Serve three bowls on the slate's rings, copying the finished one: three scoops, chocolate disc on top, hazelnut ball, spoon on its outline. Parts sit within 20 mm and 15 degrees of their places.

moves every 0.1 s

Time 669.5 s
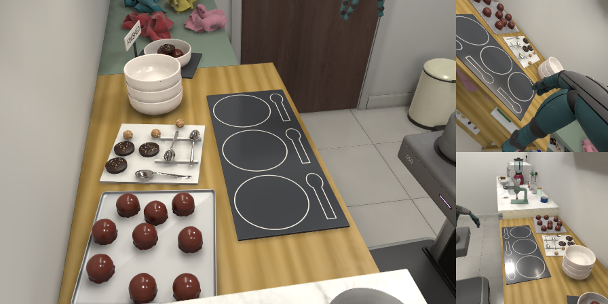C540 R586602511500600500402500481081t513490603i518589604m503590605e668568467

R499500500
B501496499
B503484497
B506469495
B508456493
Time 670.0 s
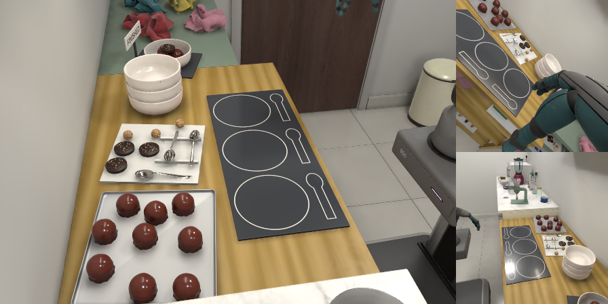C540 R583602520500600500402500482081t513490603i518589604m503590605e666568474

B509447492
B510443491
B510445491
B509452492
B507463494
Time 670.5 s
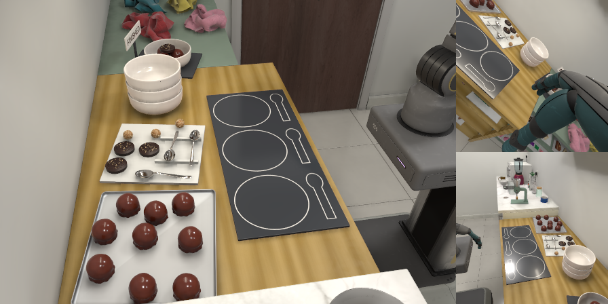C540 R575603550500600500401500485081t513490603i518589604m503590605e656568500

B504477496
hold
hold
hold
hold
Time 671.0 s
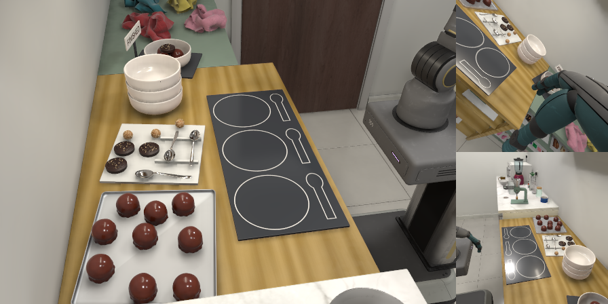C540 R574602553500600500401500485081t513490603i518589604m503590605e655568506

hold
hold
R489503496500501502500t500501500i500499500m500499500
R477507492499503504500t500506501i500494501m500493500
R461512486499505506500t500511501i500488501m500488500
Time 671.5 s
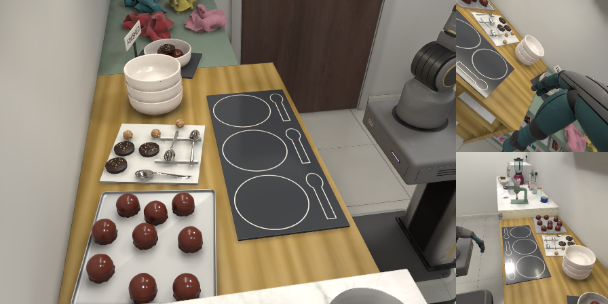C540 R570604551497600499401497487080t513493604i518585605m503586605e654568506

R449516482499507508500t500515501i500486501m500488500
R441519479499509510500t500513500i500488500m500488500
R437521477500509511500t500511500i500489500m500488500
R435522476500510511500t500512500i500489500m500488500
R435522476500509511500t500512500i500489500m500488500
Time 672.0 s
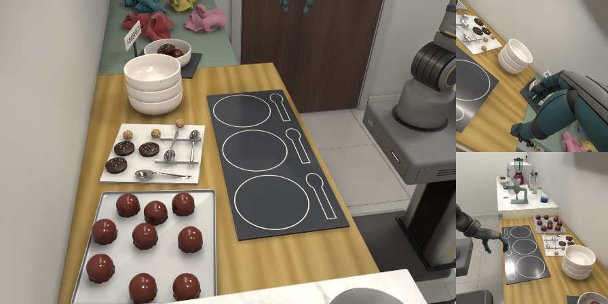C540 R545612543484599500401484499042t513512605i518566606m503567605e645565504

R434522476500509512500t500506500i500497500m500499500
R436522476500509511500t501519496i500489498m500494499
R445518479501508510500t500501500i500497500m500496500e446496458
R455512484502507509500t500506499i500493499m500495499e446501449
R462509488502506508500t500494501i500502500m500498500
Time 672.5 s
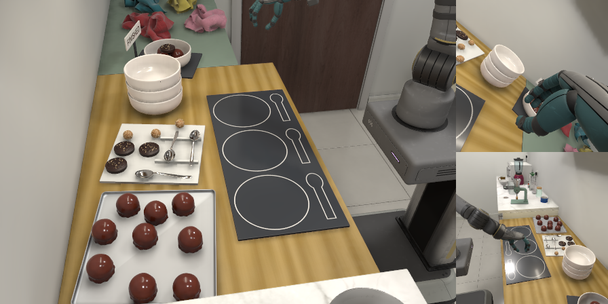C540 R522619534471596503405471510023t513523604i518557605m503560605e626563493

R462510488502506508500i500502500
R454515485501507508500
R445518480501508510500
R439521477502509510500e453522476
R436523476502509511500e451528475
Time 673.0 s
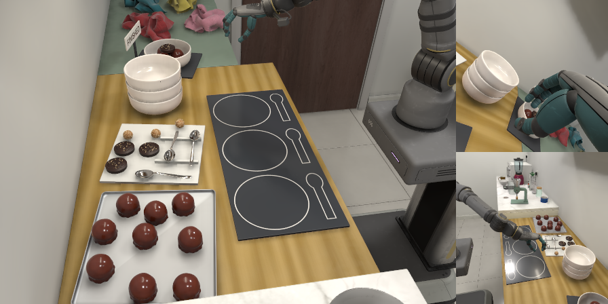C540 R501625528460591509411459518028t513519604i518559605m503559605e608569481

R435523476502510511500e450536472
R435522476502510511500e450545467
R436521476503509511500e452553467
R438519476503508511500
R447516478503507510500
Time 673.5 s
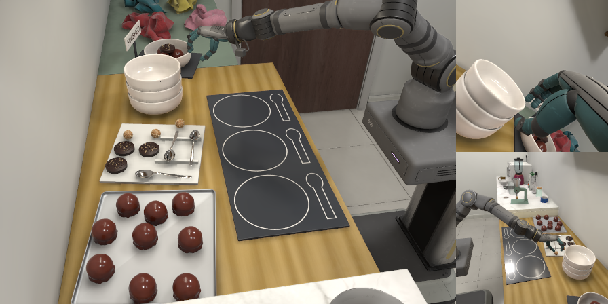C540 R477634520450585517420447527028t513519604i518559605m503559605e588586470

R459513482502505508500
R475507488
hold
hold
R499499500
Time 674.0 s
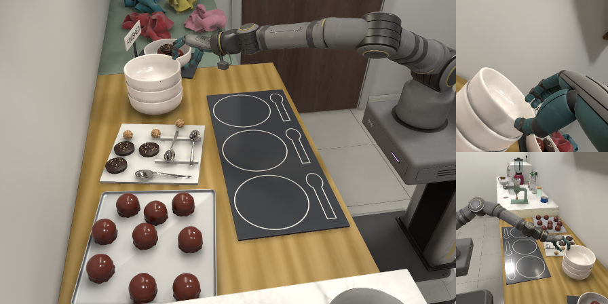C540 R466637515445581521425442530028t513519604i518559605m503559605e581597467

hold
hold
R499505500
R498514501501501500500
R496523501
R494528502
